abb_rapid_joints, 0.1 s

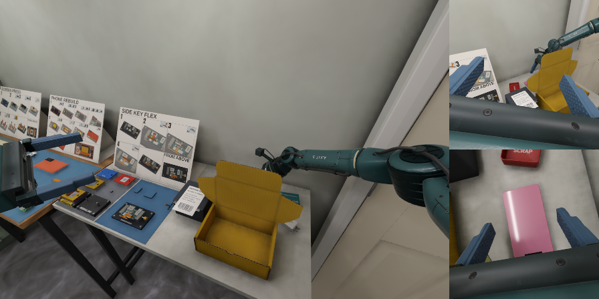R joints 86 23 -122 56 -36 38 -64, 623 -109 56, 21 54 -82, 93 -36 0, 90. L joints 14 21 40 127 96 -90 137, 399 280 364, 63 -78 -7, -77 -59 -25, 110. Torso joints 482. Base. Camera 117 0 569, 83 0 -56, 0 -100 0
T_ROB_R: MoveAbsJ [86.4,23.0,-122.2,56.3,-36.5,37.6,-63.8], vmax, fine, tool0;
T_ROB_R: g_MoveTo 90.0;
T_ROB_L: MoveAbsJ [14.0,21.1,39.7,127.4,95.5,-90.2,136.8], vmax, fine, tool0;
T_ROB_L: g_MoveTo 110.0;
Set_torso [482.3];
Set_base [0.0,0.0,0.0];

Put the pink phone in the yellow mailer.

T_ROB_R: MoveAbsJ [81.3,21.1,-120.0,51.0,-36.2,37.9,-67.6], vmax, fine, tool0;
T_ROB_L: MoveAbsJ [14.0,21.1,39.8,127.5,95.6,-90.2,136.8], vmax, fine, tool0;
Set_base [0.0,-0.1,0.0];
